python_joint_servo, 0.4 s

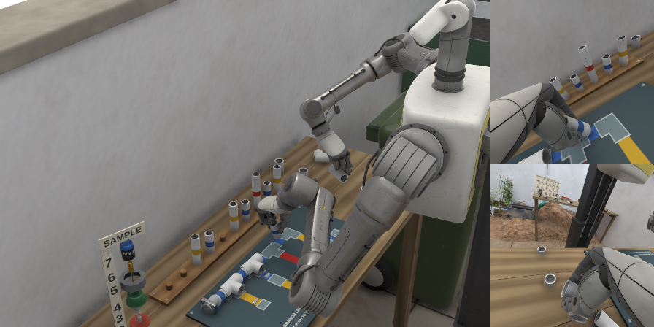R joints 48 69 -76 101 109 -85 -97, 406 -414 96, -21 -24 -95, -74 68 -1, 18, tips 14 24 134, 17 69 135, 7 48 68, -11 46 60. L joints 23 15 -63 106 -4 -79 68, 505 -50 75, -1 -12 -99, -99 14 -1, 12, tips 15 -29 134, 17 -67 135, 7 -48 68, -11 -46 60. Torso joints 922. Base. Camera -135 1336 1245, 40 -75 -52, -89 -45 -4
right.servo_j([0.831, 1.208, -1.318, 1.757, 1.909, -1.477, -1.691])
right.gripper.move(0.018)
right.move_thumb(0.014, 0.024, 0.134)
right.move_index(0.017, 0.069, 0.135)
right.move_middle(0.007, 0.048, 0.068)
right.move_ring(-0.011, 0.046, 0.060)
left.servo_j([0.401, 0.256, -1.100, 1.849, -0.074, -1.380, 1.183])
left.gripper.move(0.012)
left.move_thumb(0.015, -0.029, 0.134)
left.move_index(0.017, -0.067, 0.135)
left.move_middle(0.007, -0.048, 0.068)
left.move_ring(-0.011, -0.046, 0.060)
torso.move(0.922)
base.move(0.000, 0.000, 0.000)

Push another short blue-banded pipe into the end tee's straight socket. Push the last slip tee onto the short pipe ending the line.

right.servo_j([0.843, 1.105, -1.287, 1.774, 1.970, -1.298, -1.361])
right.gripper.move(0.003)
right.move_thumb(0.015, 0.040, 0.131)
right.move_index(0.018, 0.055, 0.131)
right.move_ring(-0.011, 0.047, 0.060)
left.servo_j([0.360, 0.328, -1.090, 1.845, -0.073, -1.298, 1.175])
left.gripper.move(0.000)
left.move_thumb(0.016, -0.043, 0.131)
left.move_index(0.019, -0.054, 0.131)
